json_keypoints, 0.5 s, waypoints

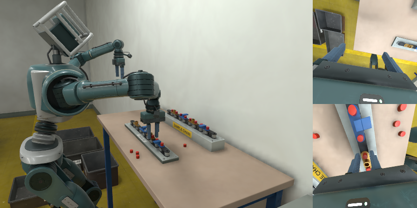R 414 -203 903, 0 1 -100, -100 -1 0, 29. L 421 365 1129, 0 0 -100, 0 -100 0, 110. Base. Camera 2 -1126 1316, 41 88 -25, 91 -42 0
{"right": {"points": [414.2, -204.1, 1023.1, 438.1, -203.2, 903.1, 389.5, -203.6, 903.2]}, "left": {"points": [421.2, 364.8, 1249.5, 421.3, 299.6, 1129.5, 421.1, 429.6, 1129.4]}, "base": [0.0, 0.0, 0.000]}

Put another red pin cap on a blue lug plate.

{"right": {"points": [370.4, -238.5, 1054.2, 394.3, -237.3, 934.1, 345.7, -238.4, 934.2]}, "left": {"points": [421.2, 364.8, 1249.6, 421.3, 299.6, 1129.7, 421.1, 429.6, 1129.5]}, "base": [0.0, -0.2, 0.000]}
